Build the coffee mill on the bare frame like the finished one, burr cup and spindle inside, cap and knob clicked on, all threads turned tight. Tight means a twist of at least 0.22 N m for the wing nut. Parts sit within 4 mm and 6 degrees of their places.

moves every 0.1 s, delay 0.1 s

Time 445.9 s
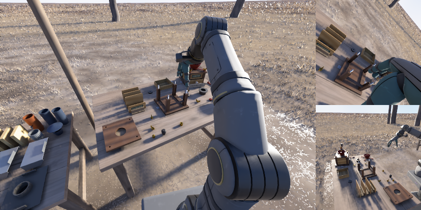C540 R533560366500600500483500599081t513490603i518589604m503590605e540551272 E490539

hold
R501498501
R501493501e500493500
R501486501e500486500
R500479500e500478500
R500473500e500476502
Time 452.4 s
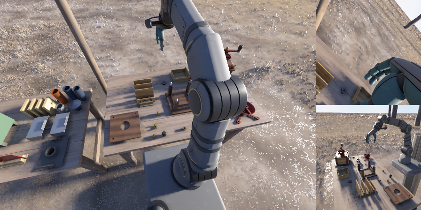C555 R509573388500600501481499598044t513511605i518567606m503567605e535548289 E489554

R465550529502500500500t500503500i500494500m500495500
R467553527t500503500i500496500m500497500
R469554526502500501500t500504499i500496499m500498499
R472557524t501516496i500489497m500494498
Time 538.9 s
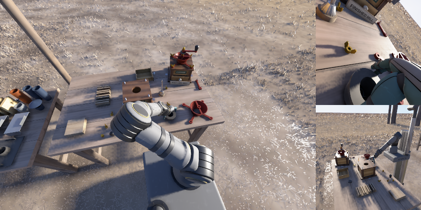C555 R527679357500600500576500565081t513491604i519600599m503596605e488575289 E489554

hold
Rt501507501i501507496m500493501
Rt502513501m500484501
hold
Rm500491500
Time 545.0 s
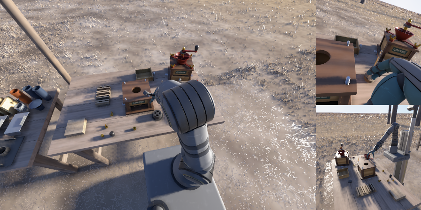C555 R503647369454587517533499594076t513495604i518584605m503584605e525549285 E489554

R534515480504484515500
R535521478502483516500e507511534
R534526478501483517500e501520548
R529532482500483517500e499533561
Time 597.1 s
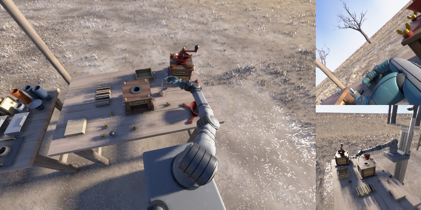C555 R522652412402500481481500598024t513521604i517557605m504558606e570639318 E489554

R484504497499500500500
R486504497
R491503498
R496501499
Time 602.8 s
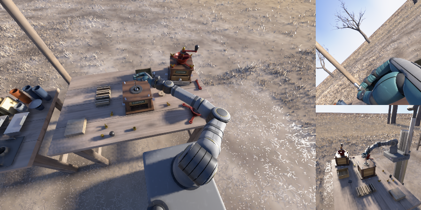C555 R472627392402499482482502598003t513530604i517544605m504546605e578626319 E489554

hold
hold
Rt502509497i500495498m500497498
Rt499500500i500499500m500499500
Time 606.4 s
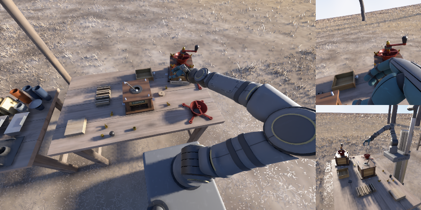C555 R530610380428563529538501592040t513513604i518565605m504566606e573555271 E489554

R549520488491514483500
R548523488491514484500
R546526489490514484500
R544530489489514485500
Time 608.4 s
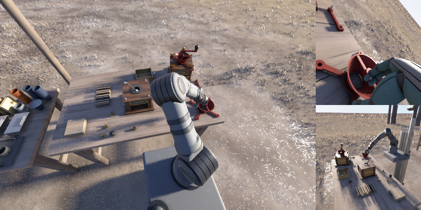C555 R578665367500600500588500547040t513513604i518565605m504566606e515567311 E489554

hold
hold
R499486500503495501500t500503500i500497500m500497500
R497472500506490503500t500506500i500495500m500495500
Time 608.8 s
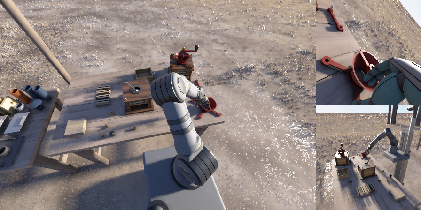C555 R578665367500600500588500547040t513513604i518565605m504566606e515567311 E489554

R493459500510485505500i500495500m500495500
R487454501511483506500t500505500i500495500m500495500
R479454503511482507500t500505499m500498499
R472457504510481508500t501520494i500487496m500493497
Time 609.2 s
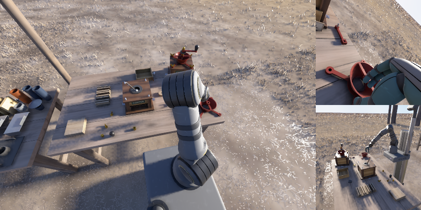C555 R575651368493599511579499562028t513519604i518559605m504560605e526552295 E489554

R467463506510481509500t500502500i500498500m500498500
R463468507509481510500t501514496i500490497m500494499
R463473507508483509500t499491503i500506502m500502502
R464476507507484509500m500502501
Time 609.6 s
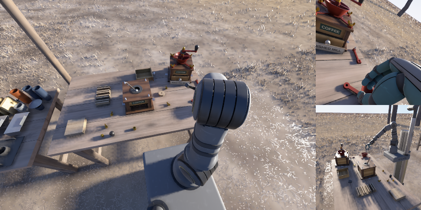C555 R564640370481596519565498576013t513529603i518553604m504556604e537546283 E489554

R462480507507484509500e511498484
R458482508507483511500
R453482510508481511500
R450485511508480512500
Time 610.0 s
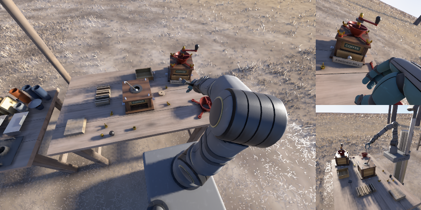C555 R548631373465591521547497588023t512522605i518558605m504558605e542545276 E489554

R452486511507481512500
R452488511506481513500
R451490511505481513500
R450492511504481513500e463508526
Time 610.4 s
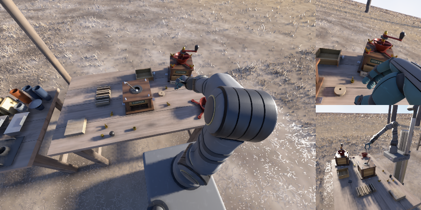C555 R533627376450584519528495596024t512521605i518558605m504558605e539546278 E489554

R450494511504481513500
R450496512503481514500
R450498512502481514500e461520533
R450499512501481514500e460526534
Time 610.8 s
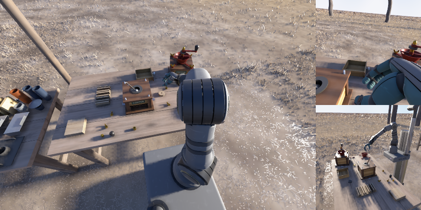C555 R512624380432573508503493600024t512521605i518558605m504558605e523551291 E489554

R449500511500481514500e462530533
R449502512499481514500e463535533
R449504512499481514500e464540532
R449506512498481514500e469543531
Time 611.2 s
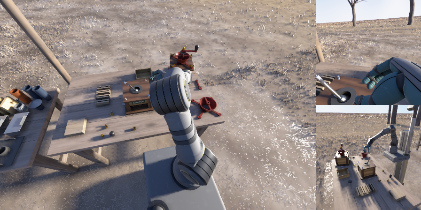C555 R496623384422563493484492598024t512521605i518558605m504558605e513559300 E489554

R449509511497481514500e475546530
R451513511497482514500e481548529
R459517510497484512500e487547526
R472522507497488509500
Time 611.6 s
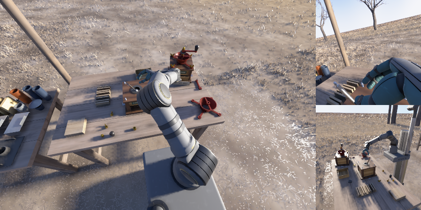C555 R476627388417547470461490591024t512521605i518558605m504558605e502579313 E489554

R486520504498493506500
R495513501499497503500
hold
hold
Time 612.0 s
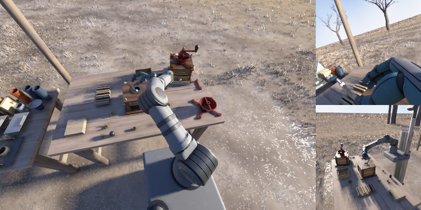C555 R470633389417541461453489588024t512521605i518558605m504558605e502586317 E489554

hold
R498500498
R494501496499500500500
R491502494
R490504494e492503495
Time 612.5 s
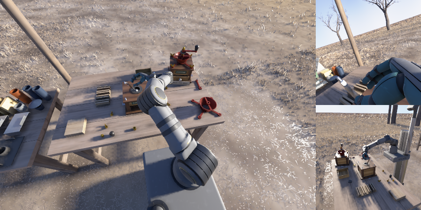C555 R469633388417541461453489588024t512521605i518558605m504558605e501586316 E489554

R489505494e489506494
R490505495e489507494
R493503496
hold
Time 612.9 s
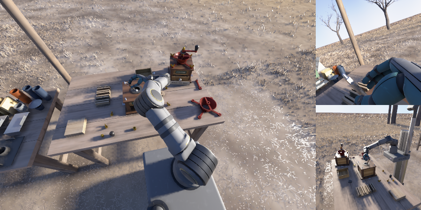C555 R465635386417541461453490588024t512521605i518558605m504558605e498588314 E489554

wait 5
R501499501
hold
hold
hold
R501500499500499500500
R500500499500498499500
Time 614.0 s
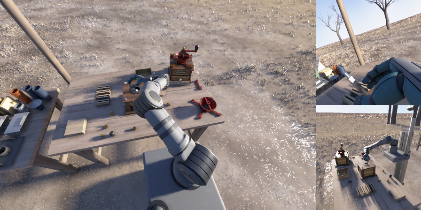C555 R464635386417540461453490588024t512521605i518558605m504558605e498588314 E489554

hold
hold
hold
Rt500505500i500497500m500497500
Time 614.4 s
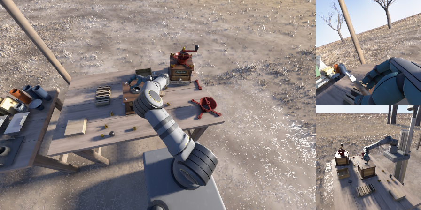C555 R464635385419541459452490587024t512521605i518558605m504558605e498588314 E489554

Rt500507500i500495500m500495500
Ri500495500m500495500
Rt500506500i500494500m500495500
Rt500506500i500494500m500495500
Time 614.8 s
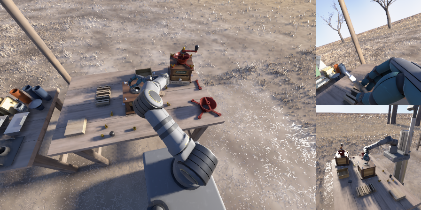C555 R464635385419541459452490587013t512527605i518553605m504553605e498588314 E489554

Rt500506500i500494500m500495500
Rt500503500m500494500
Rt501505498i500497499m500499499
Rt501510496i500495498m500498498
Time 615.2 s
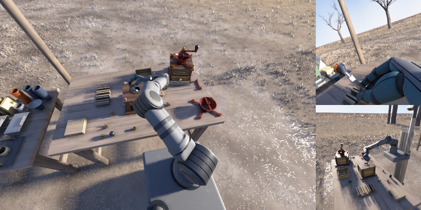C555 R464635385419541459452490587007t512529606i518549606m504549606e498588314 E489554

Rt502515494i499493496m500497497
Ri499492497
Ri499491497m500495498
Rt501512496
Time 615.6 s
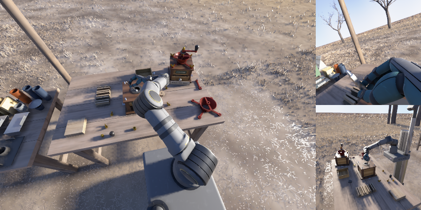C555 R464635385419541459452490587005t513532604i517549605m504550605e498588314 E489554

hold
hold
R503499502497500503500
R506499505495500506500
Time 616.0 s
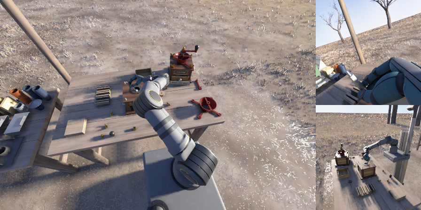C555 R464635385418540459452490587005t512531605i517549606m503549605e498588314 E489554

R508499507493500508500
R509499507493500509500
R509499507493500509500
R509499506493500509500
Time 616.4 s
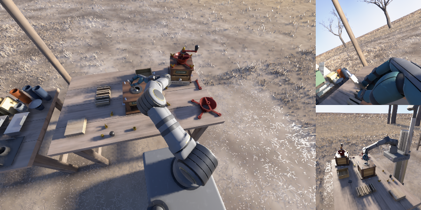C555 R467634388415528456452493588005t512531605i517549606m503549605e502591319 E489554

R509499507492500509500
R509500507492500509500
R509501507493500508500
R509501506493500508500
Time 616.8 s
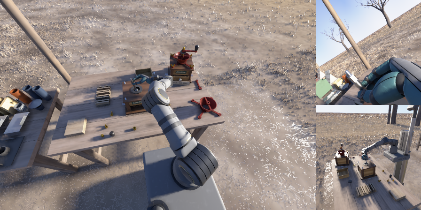C555 R469634390413516454453495588005t512531605i517549606m503549605e505593322 E489554

R508501506493500508500
R508502506493501508500
R506501505495500506500
hold
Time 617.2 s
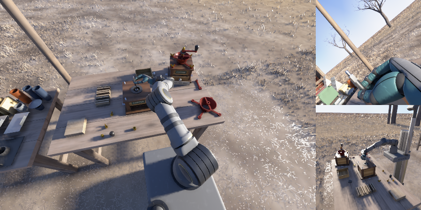C555 R472634392412504454453498588005t513531605i517549606m503549605e508596325 E489554

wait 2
Rt500510497i500494498m500497499
Rt500503499i500498499m500499499
Rt500499500i500501500m500501500
Rt500499500i500501500m500501500
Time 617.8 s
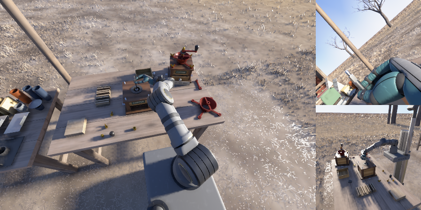C555 R472634392412502453453498588006t513531605i518549606m503549605e509597326 E489554

Rt500498500i500502500m500502500
Rt500498500i500502500m500503500
Rt500497500i500503500m500503500
Rt500497500i500502500m500501500
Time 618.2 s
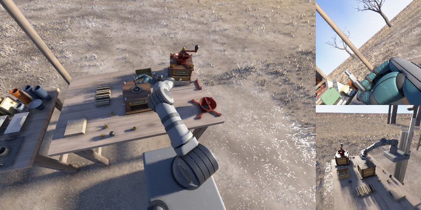C555 R472634392412502453453498588011t512528605i518552606m503552605e509597325 E489554

hold
hold
hold
hold
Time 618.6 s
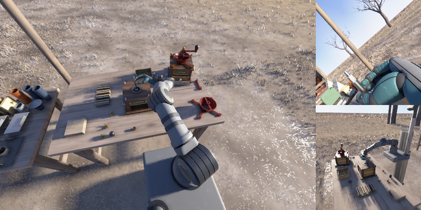C555 R472634392412502453453498588015t512526605i518553606m503553605e509597325 E489554

hold
hold
Ri500499500
hold
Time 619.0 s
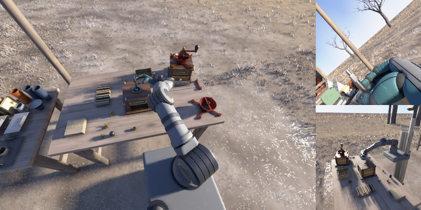C555 R472634392412502453453498588015t512526605i518553606m503553605e509597325 E489554

hold
Rt500496500i500504500m500504500
Rt500490500i500510500m500510500
hold
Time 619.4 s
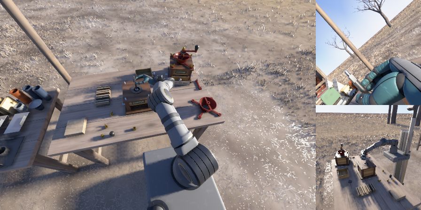C555 R472634392412502453453498588021t512522605i518556606m503556605e509597325 E489554

hold
hold
hold
hold
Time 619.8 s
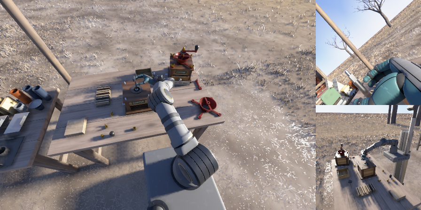C555 R472634392412502453453498588034t512516605i518562606m503563605e509597325 E489554

hold
hold
hold
hold
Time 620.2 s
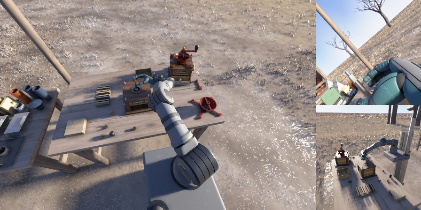C555 R472634392412502453453498588034t512516605i518562606m503563605e509597325 E489554

R502499501
R510496505
R519493510
R525487513
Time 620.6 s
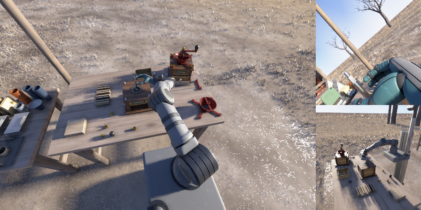C555 R474633393412502453453498588034t512516605i518562606m503563605e510597326 E489554

R526482513
R522470511
R517460508
R513456507
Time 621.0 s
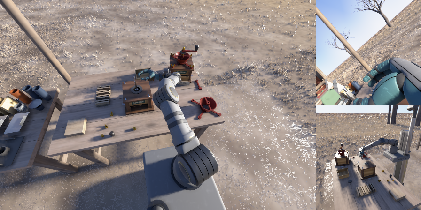C555 R482626397412502453453498588034t512516605i518562606m503563605e515597328 E489554

R510460505e502486496
R507474503
R503487501
hold
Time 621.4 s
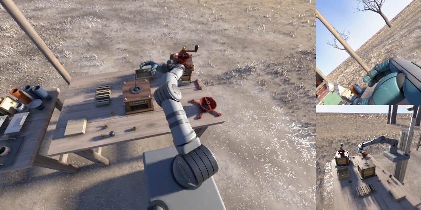C555 R486614399412502453453499588034t512516605i518562606m503563605e517591327 E489554

hold
hold
R502484500500501500500
R503470498500501499500
R509468494500502497500
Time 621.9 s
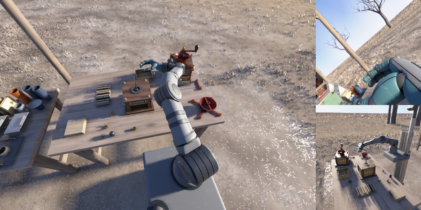C555 R486611399411502454454498589034t512516605i518562606m503563605e517591327 E489554

R517479488500504494500
R528497481500507489500
R537511473500509485500
R543520468500511482500
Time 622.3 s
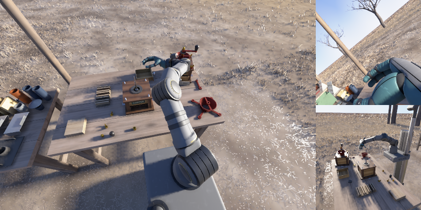C555 R492605394409510459459503591034t512516605i518562606m503563605e515582322 E489554

R546524465500511480500
R548525465500511480500
R548526465499511480500e491487484
R548526465499512480500e494485484
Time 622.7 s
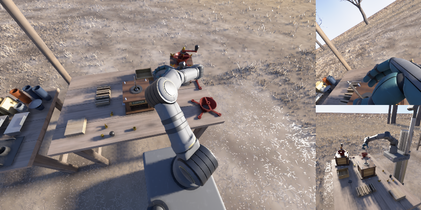C555 R508614383409531472474511596034t512516605i518562606m503563605e510576316 E489554

R545525466500511479500
R536520470501509478500
R525515475502506477500
R510507483503503477500
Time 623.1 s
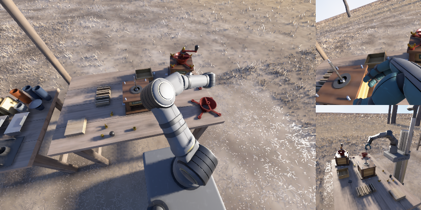C555 R522623372416553484491515598034t512516605i518562606m503563605e507572310 E489554

R498501489505501477500
R487495495506498477500e467509470
R480491499506497477500e466514468
R474488502506495477500e467517468
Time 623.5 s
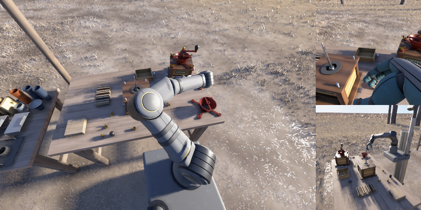C555 R521623368437577489496510599034t512516605i518562606m503563605e494574299 E489554

R470486504506495478500e471518468
R468485505506494478500e474519469
R467485505506494479500
R467485505506493479500e484512470
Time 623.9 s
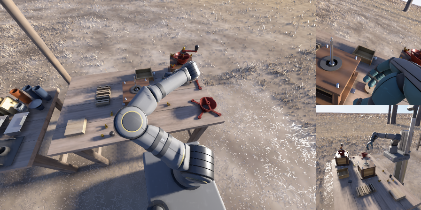C555 R511619370462592492491505599034t512516605i518562606m503563605e484580288 E489554

R467485505506494479500e488508471
R468485505506494479500e492503472
R469486505506494479500e493504476
R474488504505495483500e496501480
